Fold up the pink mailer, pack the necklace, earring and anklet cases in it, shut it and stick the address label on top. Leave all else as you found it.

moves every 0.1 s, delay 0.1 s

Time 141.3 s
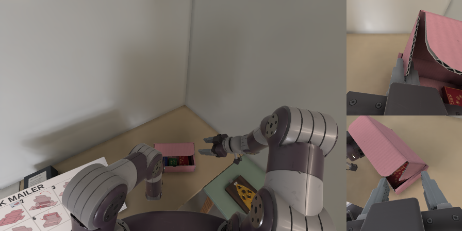C544 R535651355439569538546491589060e560554296 L475680364494518598600495507006e478601305

R448497506494479497500
R447498506495479497500
R450499505496480498500
R455502504497482498500
R468509503498487499500
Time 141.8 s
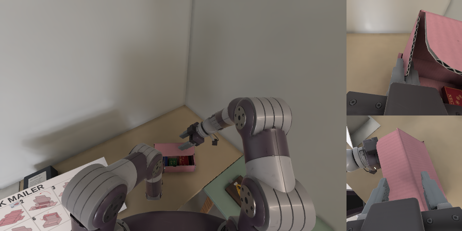C544 R507650359435576506509499600060e547555306 L475680364494519598600494507006e478601305

R483516501499494500500
R494517500
R499514500
R500511502
R500511503
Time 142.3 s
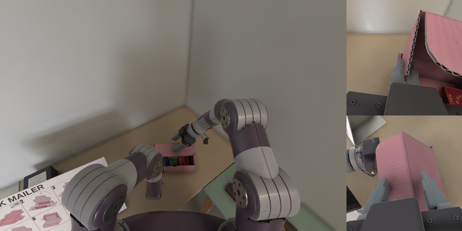C544 R500658360436577499500501600060e542562313 L475680364494518598600494508006e478601305

R500510505
R500510506
R500509507
R500509508
R500507506
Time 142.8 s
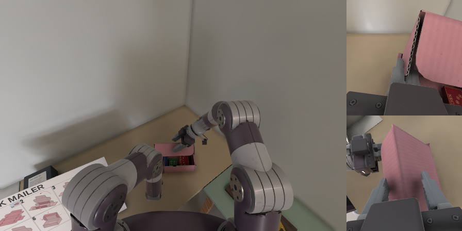C544 R500664364436576499500501600060e542567318 L475680364494518598600494507006e478601305

hold
hold
R500499499501500500483 L500499499501500500518
hold
hold
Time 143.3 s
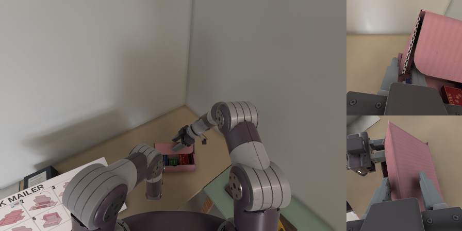C544 R500665365435576500500501600044e541569319 L475680364494518598600494507024e478601305

R499500499 L500499499500500500500
hold
L498498487503505500500
L496497469508512500500e493517507
Re500500501 L492495468506518500500e472514518
Re500501500 L486492479500522501500e436499521
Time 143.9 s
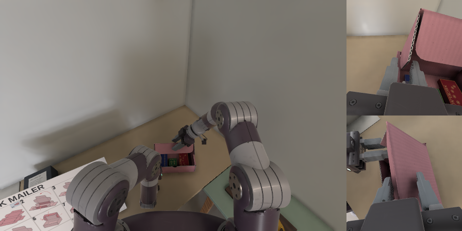C544 R500666365435576500500500600044e541569319 L473680356505512599600495495024e476605306

L482488487496524501500
L483475497489518504500
L487462508481511510500
R501505495506498500500 L490455512480506514500
R501510492514496500500 L489452513483502514500
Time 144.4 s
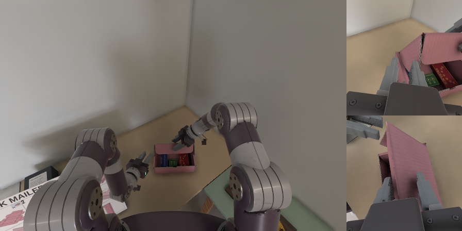C544 R500666365436576500500499600044e542570319 L465667354532535588594500466024e447584308

R500512490517497501500 L487449513488500513500
R499513489517499501500 L486447513494499512500
R500514490516500500500 L484447513498499511500
R501515490515500500500 L482448512500500511500
R501515491516500501500 L474452507502501514500
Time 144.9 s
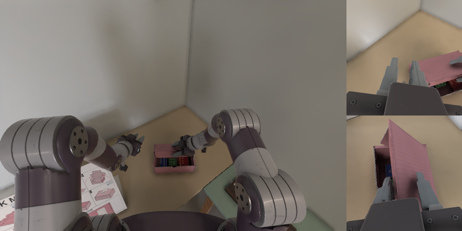C544 R500673360434572521496469595044e541570314 L457639362521553582593516466024e449549285

R501515492516500500500 L465457501504503517500
R501516493515500500500 L457467493506505518500
R501515494515501500500 L453478487507507518500
R502511496510501500500 L467489489505505512500
L487496495502502505500
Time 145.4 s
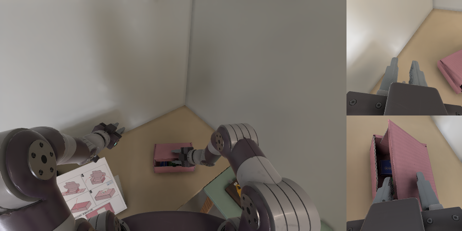C544 R500681357434563541497443582044e541579309 L437622359513550586580546461024e449541269

L498499499
hold
hold
hold
R502499494485500499519e500500499 L479496490504504508506e494497502
R503497489472499499500 L457493481507508516500
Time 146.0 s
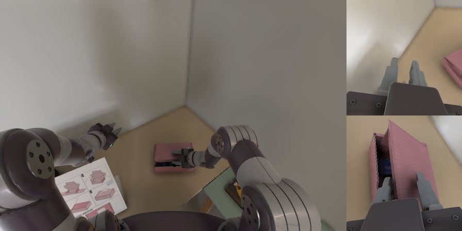C544 R500682356433562542496442581044e542581308 L435622358512550586578548461024e448541268

R503494490471500498500 L449493478508509518500
R501495492473500498500 L449494478508508518500
R501500492476499498500 L451494475508508517500
R501507491480499498500 L453495472507508517500
R501512492488500499500 L455497468506507516500
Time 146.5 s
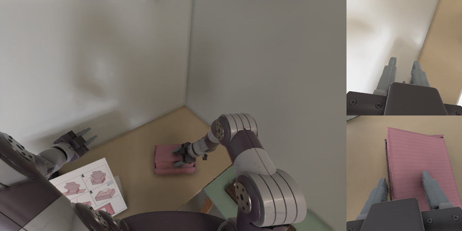C544 R501681352435576507495486599064e542575315 L409619346512541590552575459030e438542269

R500513494494500500500 L458499464506507514500
R500513495 L462501460506506512500
R501512496 L465503458505505510500
R501511496 L466504457504505510500
R500509497 L466505458503505510500
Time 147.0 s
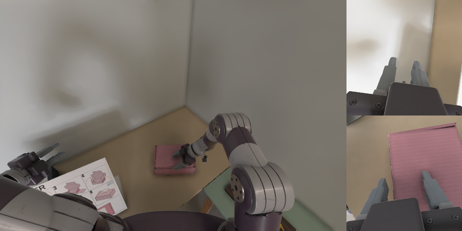C544 R502686351435576500495496600064e542580320 L387619327514534593526589463030e422547265

R500500496496500498500 L467505459503505510500
R500488496495500498500 L468505458504505509500
R500474497496500499500 L468505457504505509500
R501468498 L470504458503505509500
R501478498 L482502473502503506500
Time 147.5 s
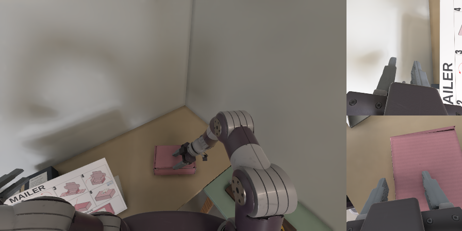C544 R502680349436577498495499600063e542575317 L368622302518531593506594468030e406557253

L495500491
L501499500
hold
hold
hold
